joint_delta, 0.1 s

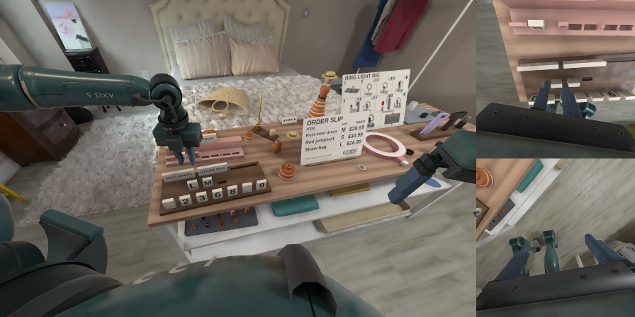R joints 122 64 -100 126 -68 97 -118, 338 -243 903, 0 0 -100, 0 -100 0, 110. L joints 116 61 -119 116 -82 79 65, 408 277 787, 1 0 -100, 25 -97 0, 24. Torso joints 212. Base. Head 17 44. Camera 108 24 1144, 69 21 -70, 29 -96 0

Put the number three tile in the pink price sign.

L486496518544488503327500 B500500500
